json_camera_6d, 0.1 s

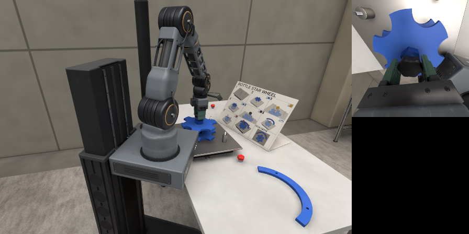R 124 -11 1037, 0 90 43, 22 42 -88, 49. Base. Camera 607, 0 -91 -42
{"arm": {"position": [0.124, -0.011, 1.037], "rotation": [0.975, -0.097, 0.199, 0.221, 0.418, -0.881], "gripper": 0.049}, "base": [0.000, 0.000, 0.000]}

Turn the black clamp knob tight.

{"arm": {"position": [0.124, -0.011, 1.037], "rotation": [0.963, 0.118, -0.244, -0.271, 0.418, -0.867], "gripper": 0.041}, "base": [0.000, 0.000, 0.000]}
